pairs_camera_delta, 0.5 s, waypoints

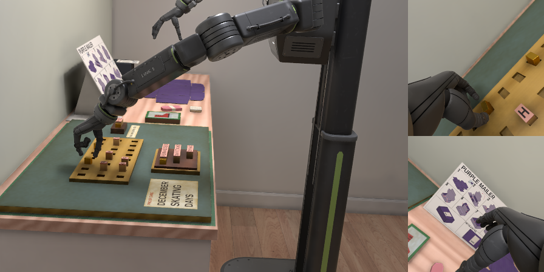R -140 -378 1984, -6 95 30, -100 -5 -2, 81, tips 13 -10 103, 18 89 104, 3 90 105, -11 90 102, -24 88 86. L -315 45 1406, -5 95 30, 99 9 -10, 15, tips 13 -20 105, 13 -59 105, 6 -36 62, -8 -33 55, -18 -33 50. Base. Camera 1343, 6 -95 -30

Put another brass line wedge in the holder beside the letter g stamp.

R: position x=+0 y=+0 z=+0 rotation rx=-0.1 ry=+0.0 rz=+0.0 | L: position x=-2 y=+16 z=+9 rotation rx=-0.1 ry=+2.5 rz=+1.0 grip=-10 thumb thumb_x=+0 thumb_y=-7 thumb_z=+0 index index_x=+0 index_y=+5 index_z=+0 ring ring_x=+0 ring_y=+0 ring_z=+0 little little_x=+0 little_y=+0 little_z=+0 | base forward=+0 left=+0 turn_left=+0.0
